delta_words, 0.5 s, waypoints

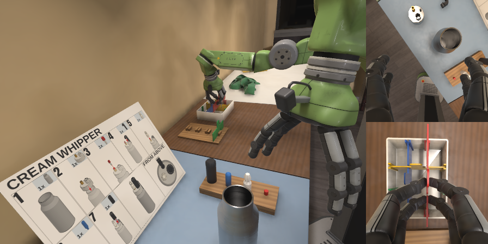R 134 415 1042, 20 92 33, 89 -3 -46, 0, tips 19 -5 146, 18 7 146, -18 6 146, -18 -6 146. L 155 247 274, -23 97 -12, -45 0 89, 126, tips 18 74 147, 18 -74 147, -18 -74 147, -18 74 147. Base. Camera 506, -5 45 89, 99 11 0

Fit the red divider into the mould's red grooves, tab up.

R left 1 down 5 near 4 tipnear 1t500526484i500463474m500466476r500534477 L left 1 tipaway 0 B500500500
